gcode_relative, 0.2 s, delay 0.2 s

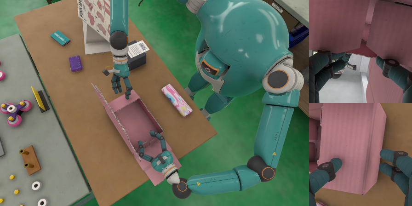R 530 -121 904, 29 49 -82, 20 -87 -45, 55, tips 0 -36 145, 12 36 147, -12 36 146. L 544 117 884, 3 -98 -20, 99 6 -14, 45, tips 0 31 146, 12 -30 146, -12 -31 147. Base. Camera 653 271 1678, -26 -32 -91, -84 54 5

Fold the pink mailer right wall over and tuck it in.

T1 G91 G1 X-2.2 Y3.3 Z-6.5 A-7.1 B-0.6 C-2.7 S28.8
T1 M100 (thumb) 0.0 -11.6 3.9
T1 M100 (index) 0.0 9.2 2.2
T1 M100 (middle) 0.0 9.3 2.2
T2 G91 G1 X0.0 Y0.0 Z0.0 A0.0 B0.0 C0.0 S53.5
